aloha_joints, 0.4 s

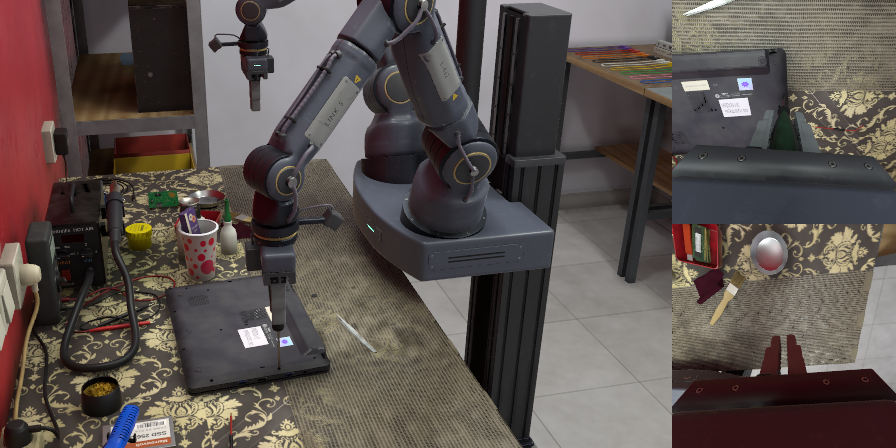R joints 0 3 -23 111 -20 59 -13, 341 -377 233, 0 0 -100, 0 -100 0, 8. L joints 3 29 -29 101 -6 44 152, 422 398 127, 0 0 -100, 8 100 0, 26. Torso joints 498. Base. Camera 588 1452 747, -22 -89 -41, -97 23 1
[0.051, 0.498, -0.503, 1.762, -0.112, 0.772, 2.654, 0.24, -0.004, 0.053, -0.398, 1.946, -0.349, 1.036, -0.234, 0.07, 0.498, 0.000, 0.000, 0.000]

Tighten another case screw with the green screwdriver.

[0.111, 0.503, -0.429, 1.760, -0.158, 0.763, 2.395, 0.00, -0.004, 0.055, -0.397, 1.944, -0.349, 1.037, -0.233, 0.08, 0.498, 0.000, 0.000, 0.000]
